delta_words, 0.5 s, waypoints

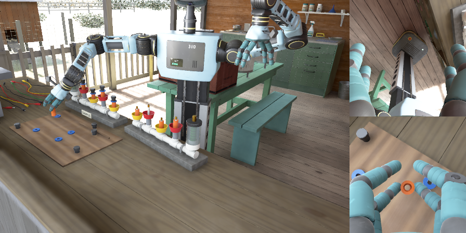R -601 495 1230, -65 76 7, 11 0 99, 15, tips 18 -16 131, 19 15 131, -19 16 132, -19 -17 131. L 310 210 1018, 0 100 0, -93 0 -38, 112, tips 19 66 131, 19 -66 131, -19 -66 131, -19 66 131. Base. Camera 1465, 1 40 92, 100 -3 0

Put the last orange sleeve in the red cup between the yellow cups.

R right 62 up 27 near 72 ccw 15 open 1t500500500i500500501m500497498r500504499 L right 0 tipaway 0 B500500500
